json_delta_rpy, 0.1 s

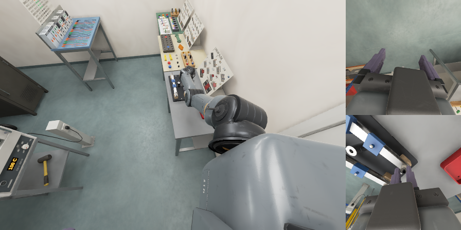R 209 -805 947, 0 0 -100, -96 27 0, 19. L 579 275 1051, 0 0 -100, 0 -100 0, 94. Base. Head -77 60. Camera 175 -65 1754, 11 -49 -87, -98 -22 0

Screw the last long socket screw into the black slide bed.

{"right": {"position": {"x": 0.2, "y": -0.3, "z": -0.6}, "rotation": {"roll": 0.1, "pitch": -0.4, "yaw": 13.1}}}
